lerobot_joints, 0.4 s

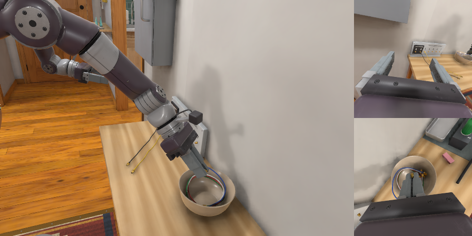R joints 12 27 52 57 109 -27 102, 594 -401 111, 42 -53 -74, -80 -60 -2, 7. L joints 21 -2 77 85 -53 -67 -162, 520 193 186, 88 -44 -18, -44 -90 4, 94. Torso joints 698. Base. Camera 280 -774 499, 47 76 -45, 87 -49 7
{"right_j1.pos": 12.1, "right_j2.pos": 26.9, "right_j3.pos": 51.6, "right_j4.pos": 56.8, "right_j5.pos": 109.4, "right_j6.pos": -27.2, "right_j7.pos": 101.5, "right_grip.pos": 8, "left_j1.pos": 21.4, "left_j2.pos": -1.7, "left_j3.pos": 77.3, "left_j4.pos": 84.7, "left_j5.pos": -52.7, "left_j6.pos": -67.1, "left_j7.pos": -162.0, "left_grip.pos": 100, "t1.pos": 697.9, "forward.pos": 0.0, "left.pos": 0.0, "turn_left.pos": 0.0}

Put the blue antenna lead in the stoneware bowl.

{"right_j1.pos": 18.7, "right_j2.pos": 42.0, "right_j3.pos": 35.3, "right_j4.pos": 60.9, "right_j5.pos": 128.2, "right_j6.pos": -21.9, "right_j7.pos": 80.1, "right_grip.pos": 0, "left_j1.pos": 21.4, "left_j2.pos": -1.7, "left_j3.pos": 77.3, "left_j4.pos": 84.7, "left_j5.pos": -52.7, "left_j6.pos": -67.1, "left_j7.pos": -162.0, "left_grip.pos": 100, "t1.pos": 697.9, "forward.pos": 0.0, "left.pos": -0.1, "turn_left.pos": 0.0}
